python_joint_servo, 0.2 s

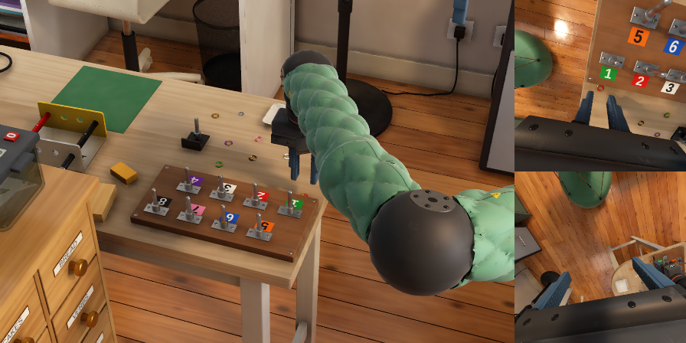R joints 116 28 -83 117 119 -97 92, 542 31 322, 0 0 -100, 0 100 0, 110. L joints 115 52 -118 111 101 -77 -27, 726 279 53, 0 0 -100, 99 14 0, 25. Torso joints 490. Camera 251 1322 1056, 36 -66 -66, -88 -47 -2
right.servo_j([2.024, 0.492, -1.442, 2.034, 2.078, -1.686, 1.598])
right.gripper.move(0.110)
left.servo_j([2.004, 0.914, -2.067, 1.945, 1.755, -1.346, -0.480])
left.gripper.move(0.025)
torso.move(0.490)

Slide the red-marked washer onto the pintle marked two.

right.servo_j([2.025, 0.492, -1.442, 2.034, 2.079, -1.686, 1.598])
left.servo_j([1.979, 0.915, -2.071, 1.949, 1.731, -1.326, -0.472])
